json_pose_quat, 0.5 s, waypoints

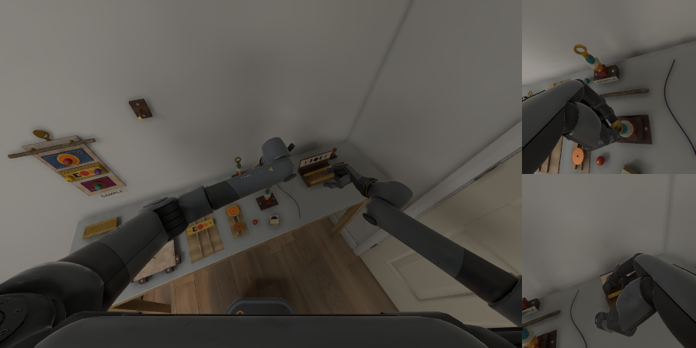R 549 -261 199, 26 68 -68, 95 -29 7, 21, tips 16 20 123, 26 72 125, 6 44 75, -13 40 66. L 567 -26 146, -18 -26 -95, -58 -75 31, 6, tips 17 -35 124, 25 -58 125, 6 -57 125, -13 -40 67. Base. Head 0 50. Camera 127 0 729, 64 0 -77, 0 -100 0
{"right": {"position": [0.549, -0.261, 0.199], "rotation": [0.209, -0.729, -0.557, -0.339], "gripper": 0.021, "thumb": [0.016, 0.020, 0.123], "index": [0.026, 0.072, 0.125], "middle": [0.006, 0.044, 0.075], "ring": [-0.013, 0.040, 0.066]}, "left": {"position": [0.567, -0.026, 0.146], "rotation": [0.152, 0.935, -0.317, -0.044], "gripper": 0.006, "thumb": [0.017, -0.035, 0.124], "index": [0.025, -0.058, 0.125], "middle": [0.006, -0.057, 0.125], "ring": [-0.013, -0.040, 0.067]}, "base": [0.000, 0.000, 0.000], "head": [0.001, 0.871]}

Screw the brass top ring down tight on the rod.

{"right": {"rotation": [0.211, -0.727, -0.560, -0.337], "middle": [0.006, 0.044, 0.074], "ring": [-0.013, 0.040, 0.067]}, "left": {"position": [0.568, -0.027, 0.146], "rotation": [0.124, 0.769, -0.621, -0.089], "gripper": 0.000, "thumb": [0.019, -0.054, 0.118], "index": [0.023, -0.048, 0.122], "middle": [0.006, -0.048, 0.121], "ring": [-0.013, -0.040, 0.064]}, "base": [0.000, 0.000, 0.001], "head": [0.002, 0.868]}
